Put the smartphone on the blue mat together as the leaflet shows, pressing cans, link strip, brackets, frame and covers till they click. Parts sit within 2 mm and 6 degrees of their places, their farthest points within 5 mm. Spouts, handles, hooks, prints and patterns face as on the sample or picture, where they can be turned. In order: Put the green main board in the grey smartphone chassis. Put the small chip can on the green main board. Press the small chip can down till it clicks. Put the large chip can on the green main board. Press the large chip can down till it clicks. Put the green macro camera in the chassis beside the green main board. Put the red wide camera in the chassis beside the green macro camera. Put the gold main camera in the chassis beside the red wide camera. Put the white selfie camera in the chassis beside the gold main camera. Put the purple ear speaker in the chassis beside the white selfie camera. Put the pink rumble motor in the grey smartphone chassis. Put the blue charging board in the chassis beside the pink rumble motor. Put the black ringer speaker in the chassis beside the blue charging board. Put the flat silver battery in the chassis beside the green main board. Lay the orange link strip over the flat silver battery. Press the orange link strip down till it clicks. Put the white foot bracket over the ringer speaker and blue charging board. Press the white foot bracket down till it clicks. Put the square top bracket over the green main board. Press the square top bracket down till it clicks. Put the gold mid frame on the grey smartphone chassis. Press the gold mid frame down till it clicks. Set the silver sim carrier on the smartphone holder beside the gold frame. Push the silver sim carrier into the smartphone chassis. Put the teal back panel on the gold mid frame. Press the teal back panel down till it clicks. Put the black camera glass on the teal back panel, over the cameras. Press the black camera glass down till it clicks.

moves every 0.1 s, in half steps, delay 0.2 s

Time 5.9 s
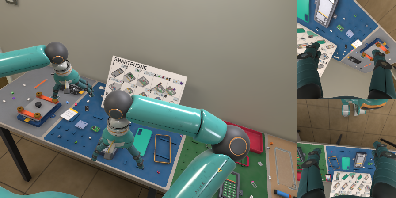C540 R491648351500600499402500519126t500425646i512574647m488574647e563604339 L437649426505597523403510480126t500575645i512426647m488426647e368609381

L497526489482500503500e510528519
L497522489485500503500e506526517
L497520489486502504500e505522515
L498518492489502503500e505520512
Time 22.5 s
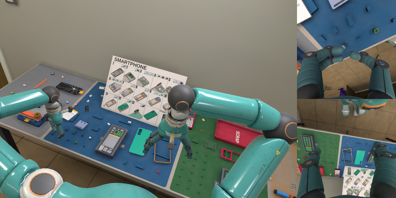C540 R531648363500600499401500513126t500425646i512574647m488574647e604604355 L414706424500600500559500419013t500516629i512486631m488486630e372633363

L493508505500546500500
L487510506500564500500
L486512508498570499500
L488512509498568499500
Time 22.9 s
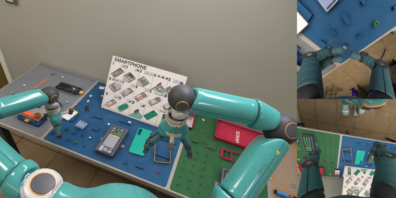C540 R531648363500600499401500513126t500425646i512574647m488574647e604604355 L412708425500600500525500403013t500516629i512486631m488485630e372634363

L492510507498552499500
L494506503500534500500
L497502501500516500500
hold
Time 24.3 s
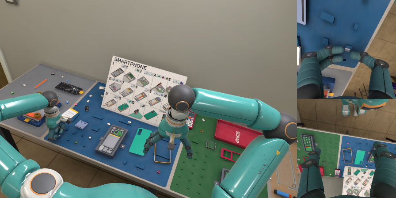C540 R531648363500600499401500513126t500425646i512574647m488574647e604604355 L410715427500600500489500401013t500516629i512486631m488485630e373636365

hold
L499500497t500496500i500504500m500504500
L499496497t500495500
Li500505500m500504500
Lt500496500i500499500m500505500
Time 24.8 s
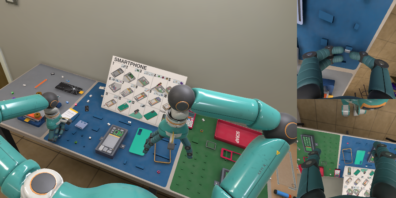C540 R531648363500600499401500513126t500425646i512574647m488574647e604604355 L410716426500600500489500401008t500513629i512488630m488488630e372636365

Lt500502500i500499500
Lm500505501
Lm500505500
Lt500498499i500502499m500500499
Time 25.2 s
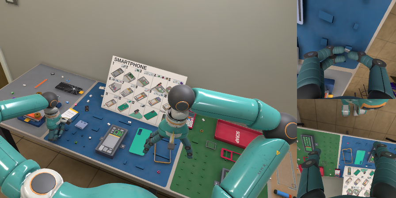C540 R531648363500600499401500513126t500425646i512574647m488574647e604604355 L410716426500600500489500401006t500512630i512487631m488492631e372636365

Lt500495498i500503498m500500498
Li500503499
hold
L498498499
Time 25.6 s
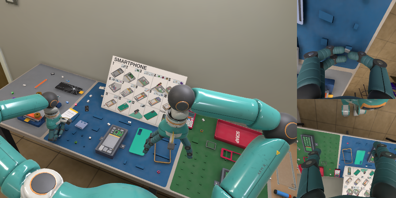C540 R531648363500600499401500513126t500425646i512574647m488574647e604604355 L410716426500600500489500401002t500510628i512488630m488494629e372636365

L498496499i500503499
L500492500
L500488500
L497484501
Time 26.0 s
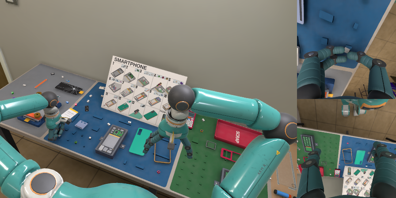C540 R531648363500600499401500513126t500425646i512574647m488574647e604604355 L410714426500600500489500401001t500509628i512489630m488494629e372636365

L499482502
L500482500
hold
hold
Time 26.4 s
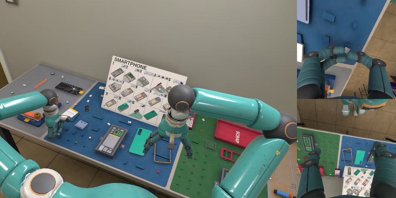C540 R531648363500600499401500513126t500425646i512574647m488574647e604604355 L410711426500600500489500401001t500509628i512489630m488494629e372635364

hold
L499486502
L503470502500502500500
L523456508500514500500
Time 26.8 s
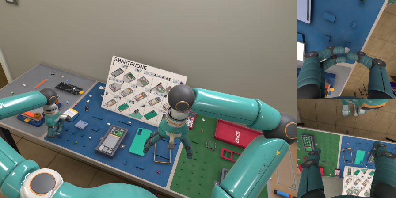C540 R531648363500600499401500513126t500425646i512574647m488574647e604604355 L410709426500600500489500401001t500509628i512489630m488494629e372634364

L547452518500526500500
L570468526500542500500
L583488532500556500500
L589498533498560499500e551504564
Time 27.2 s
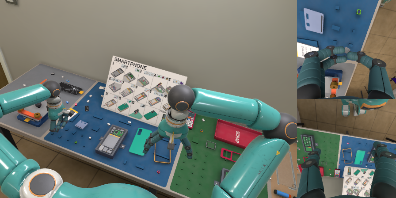C540 R531648362500600499401500513126t500425646i512574647m488574647e604604355 L419701430500600500469500405001t500509628i512489630m488494629e376633369

L591500534498558499500e556500562
L591500534500558500500
L589504533500558500500
L576524528500552500500
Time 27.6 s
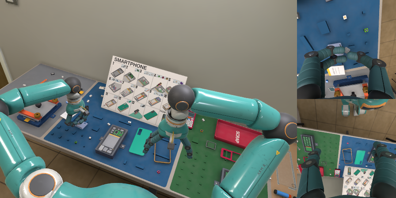C540 R531647363500600499401500513126t500425646i512574647m488574647e604604355 L439700437500600500431500428001t500509628i512489630m488494629e388634383

L561538521501540498500
L537540512501522498500
L511532504
L500518500
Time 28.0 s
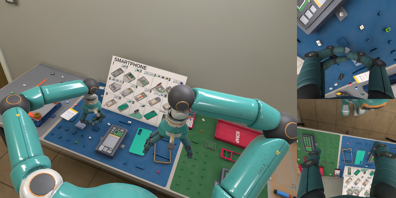C540 R531648363500600499401500513126t500425646i512574647m488574647e604604355 L452707442500600500412500452001t500509628i512489630m488494629e397639391

L500506500500500500500
L500500500
hold
L500500500
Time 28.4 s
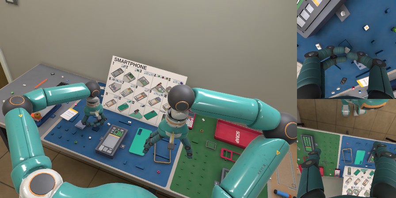C540 R531648363500600499401500513126t500425646i512574647m488574647e604604355 L452709442500600500412500452001t500509628i512489630m488494629e398640392

L501510503
L500520504
L501520503t500499500i500503498e503500502
L501516503
L502512501
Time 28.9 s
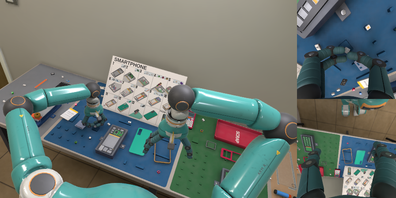C540 R531648363500600499401500513126t500425646i512574647m488574647e604604355 L452712443500600500412500452001t500510628i512489630m488494629e398641392

L500510500
L500506500
hold
Lm500500501
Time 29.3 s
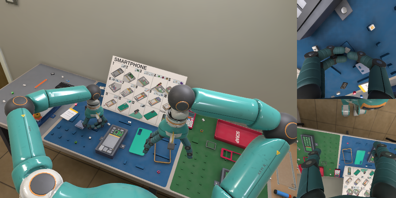C540 R531648363500600499401500513126t500425646i512574647m488574647e604604355 L453714443500600500412500452001t500510629i512489630m488494629e399641393

Lt500499500i500502500
Li500501500
Lt500499500m500500499
Lt500501500i500499500m500499499
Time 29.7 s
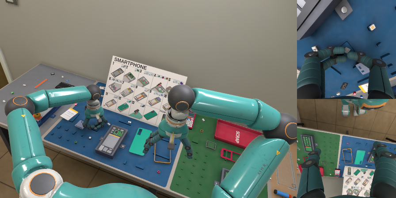C540 R531648363500600499401500513126t500425646i512574647m488574647e604604355 L453714443500600500412500452001t500510629i512489630m488494630e399641393

Lt500503500i500498500m500498499
Lt500504500i500496500m500496500
Lt500505500i500495500m500495500
Lt500506501i500493501m500493501
Lt500506500i500493501m500494501
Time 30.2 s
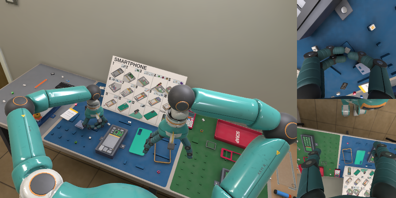C540 R531648363500600499401500513126t500425646i512574647m488574647e604604355 L453714443500600500412500452008t500513629i512487629m488491629e399641393

Lt500505501
Li500495502m500498501
Lt500500501m500499501
hold
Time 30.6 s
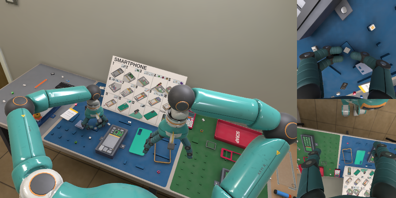C540 R531648362500600499401500513126t500425646i512574647m488574647e604604355 L453714443500600500412500452019t500519629i512481630m488485630e399641393

Li500500501
Lt500498499m500501499
Lt500496499i500502500m500502499
hold
Lt500497499
L498498499t500502501i500502501m500498501
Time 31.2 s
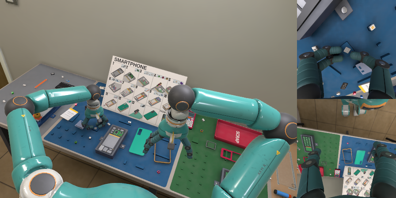C540 R531648363500600499401500513126t500425646i512574647m488574647e604604355 L453714443500600500412500452014t500515629i512482630m488486630e399641393

L498492499i500503501
L499486502
L502482501i500501500
L500480500
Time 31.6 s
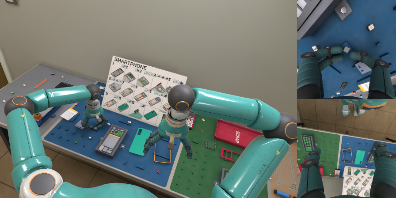C540 R531648363500600499401500513126t500425646i512574647m488574647e604604355 L452713443500600500412500452015t500517630i512484631m488484631e399641393

L500480500
L500488500
hold
hold
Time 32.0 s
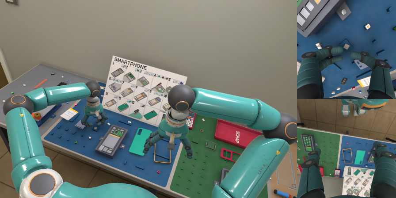C540 R531648363500600499401500513126t500425646i512574647m488574647e604604355 L452709443500600500412500452016t500517630i512485631m488484631e398639392

L502492497500486500500t500499500
L502482492500474500500t500497499i500502499m500502499
L503480490500470500500t500499500i500501500m500501500
L503482490500470500500m500501500
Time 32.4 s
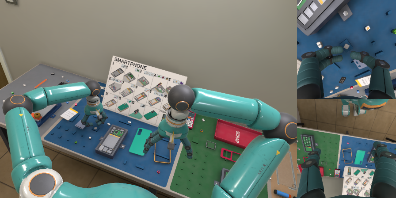C540 R531648363500600499401500513126t500425646i512574647m488574647e604604355 L453707442500600500417500444015t500516630i512485631m488484631e398638392

L501490494500482500500
L499496497500494500500
L500500500
hold
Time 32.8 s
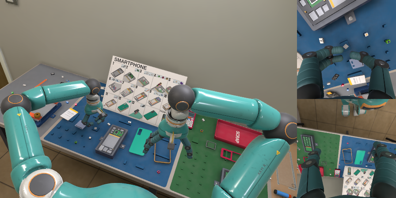C540 R531648363500600499401500513126t500425646i512574647m488574647e604604355 L453704441500600500426500432013t500516630i512485631m488485631e397637391

L500502500
L500512500
L500526500
L500536500500502500500
L500538500
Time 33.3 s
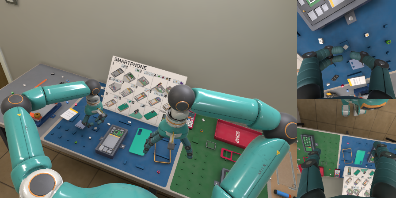C540 R531648363500600499401500513126t500425646i512574647m488574647e604604355 L453708441500600500426500433013t500516630i512485631m488485631e398639391

L500530500e504508505
L500520500e503500502
hold
hold
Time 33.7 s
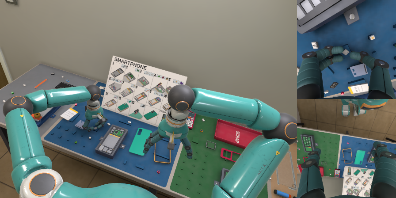C540 R531648363500600499401500513126t500425646i512574647m488574647e604604355 L453714441500600500426500433013t500516630i512485631m488485631e398641392

L500502500
hold
Lt500496500i500504500m500504500
Lt500495500i500505500m500505500
Li500505500m500505500
